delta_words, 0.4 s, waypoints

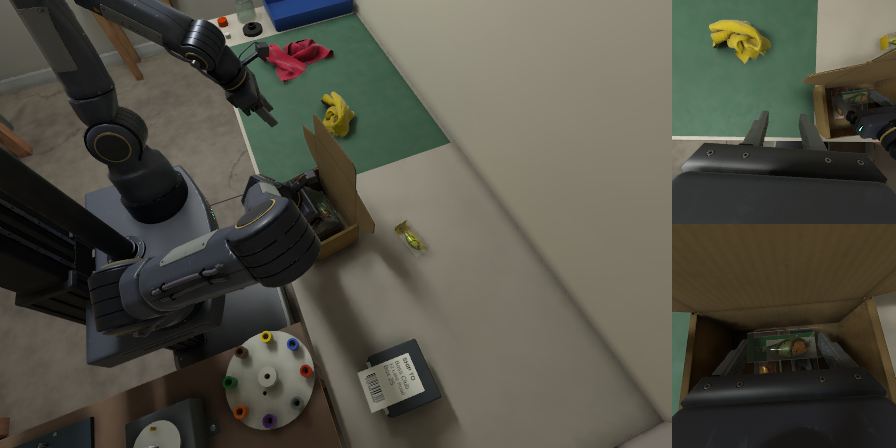R -68 765 463, 53 79 30, 50 0 -87, 96. L -194 599 643, 37 92 12, 30 1 -95, 43. Base. Camera 820, -4 88 48, 100 4 0

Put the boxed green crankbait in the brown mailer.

R right 0 open 14 L right 0 tipright 1 B500500500
